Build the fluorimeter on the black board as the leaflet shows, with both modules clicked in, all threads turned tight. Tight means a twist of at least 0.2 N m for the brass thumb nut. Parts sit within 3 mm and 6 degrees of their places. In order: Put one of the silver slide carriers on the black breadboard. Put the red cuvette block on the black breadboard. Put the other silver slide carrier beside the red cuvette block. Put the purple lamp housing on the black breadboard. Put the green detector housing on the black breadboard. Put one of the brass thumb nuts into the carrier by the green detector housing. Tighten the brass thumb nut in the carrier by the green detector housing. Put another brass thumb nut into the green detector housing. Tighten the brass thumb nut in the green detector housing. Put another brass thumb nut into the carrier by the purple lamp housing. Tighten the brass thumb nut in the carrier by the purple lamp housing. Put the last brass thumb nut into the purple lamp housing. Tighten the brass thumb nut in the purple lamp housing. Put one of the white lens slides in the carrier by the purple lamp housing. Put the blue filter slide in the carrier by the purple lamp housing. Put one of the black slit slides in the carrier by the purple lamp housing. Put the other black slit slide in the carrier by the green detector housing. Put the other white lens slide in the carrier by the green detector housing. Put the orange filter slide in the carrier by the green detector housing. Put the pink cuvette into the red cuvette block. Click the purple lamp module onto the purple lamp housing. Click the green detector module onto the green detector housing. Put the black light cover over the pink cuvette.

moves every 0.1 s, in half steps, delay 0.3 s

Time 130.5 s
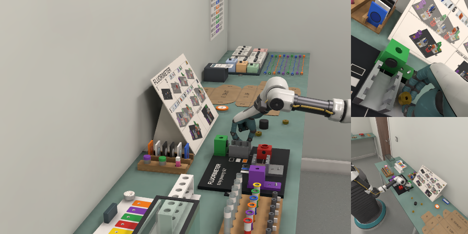C520 R555668636500600500411500546013t511532624i523563625m506557624r490542556l478541551e652628596

hold
Rt515527488i497484494
hold
Rt512521493i497488496m500494497
R495498496t504507498i499496499m500498499
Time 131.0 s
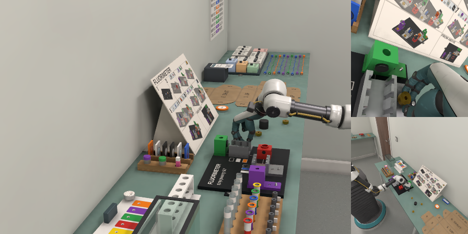C520 R556668635500600500428500569012t510533623i524563625m506557624r490543556l478542550e648630591

R496498497t500499500i500501500m500501500
Rt500497500i500503500m500503500
R498498496498494501500t501496500i500505500m500505500
R499498498498458501500t504494500i500508500m500511500r500498504l501498503
R500498500500416500500t506494501i500508500m500511501r500499503l500499503
R503498501500394500500t506495501i500507500m500507501r500498507l501498506
R503498501500392500500t505497501m500501501r500499504l500499503
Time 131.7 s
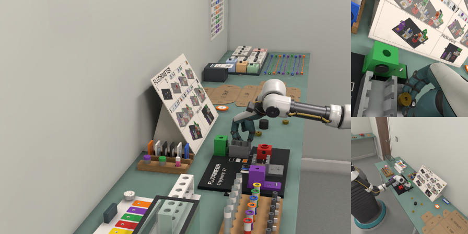C520 R555668635500600500427500569019t509529624i524566625m506560624r490543556l478542550e648630591

R502496499501418502500t501499500i500498500r500499506l501499505
R502496499501454502500t499512498i499495500m500496499r500500503
Rt500525493i499488498m500490496r500501500l501500500
Rt502535486i498484496m500485494r500500497l501500497
R499496498t499493502i501500501m500504502r500500502l500500501
